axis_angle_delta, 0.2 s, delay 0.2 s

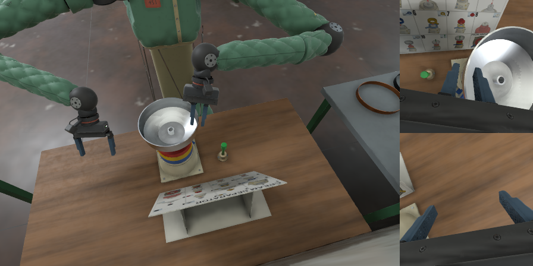R 679 -348 183, 53 -9 -84, -18 -98 0, 110. L 702 44 303, 49 -24 -84, -28 -95 12, 25. Camera 1131 -1 895, -54 6 -84, 18 98 -4

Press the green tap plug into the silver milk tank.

right position: 0.0 0.0 0.0; gripper: 11.0
left position: -2.8 2.6 4.0; rotation: 0.61 -0.42 0.67 0.8
